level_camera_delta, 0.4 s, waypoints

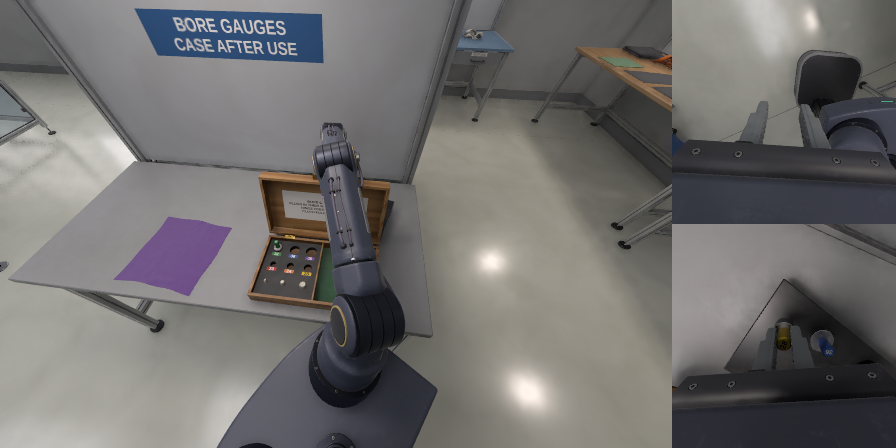R -23 658 776, -5 99 14, 95 0 31, 15. L -437 435 -189, 0 100 0, 63 0 77, 36. Base. Head -51 51. Camera 789, 0 78 62, 100 0 0

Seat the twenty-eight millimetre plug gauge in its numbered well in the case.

R460368451500500500485 L500500500 B500500500
